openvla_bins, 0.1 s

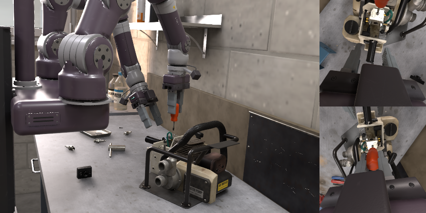R 52 11 1245, -5 98 20, 62 -12 78, 25. L -22 60 1316, 39 90 -20, -66 12 -74, 50. Base. Camera 1394, 5 -98 -20

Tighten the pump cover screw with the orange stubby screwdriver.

129 128 128 129 99 122 0 128 128 128 128 128 128 135 128 128 128
